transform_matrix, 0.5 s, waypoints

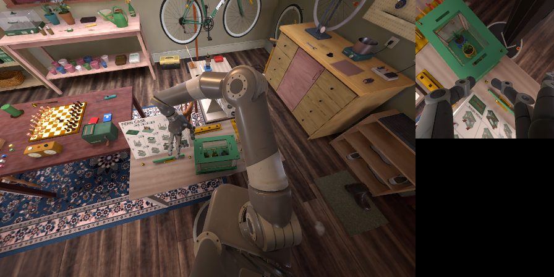R 370 396 247, -12 -40 -91, -94 34 -2, 33, tips 0 -32 176, 30 123 159, 0 24 178, -30 124 157. Base. Head 16 58. Camera 6 176 945, 50 15 -85, 28 -96 0
matrix: -0.312 -0.942 -0.124 0.370 -0.854 0.335 -0.397 0.396 0.416 -0.018 -0.909 0.247; gripper: 0.033; thumb: 0.000 -0.032 0.176; index: 0.030 0.123 0.159; middle: 0.000 0.024 0.178; ring: -0.030 0.124 0.157
base: 0.000 0.000 0.000
head: 0.282 1.021

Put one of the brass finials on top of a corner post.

matrix: -0.028 -0.999 -0.021 0.362 -0.884 0.034 -0.466 0.425 0.467 0.005 -0.884 0.207; gripper: 0.029; thumb: 0.000 -0.027 0.176; index: 0.030 0.126 0.156; middle: 0.000 0.025 0.178
base: 0.000 0.000 0.001
head: 0.280 1.021
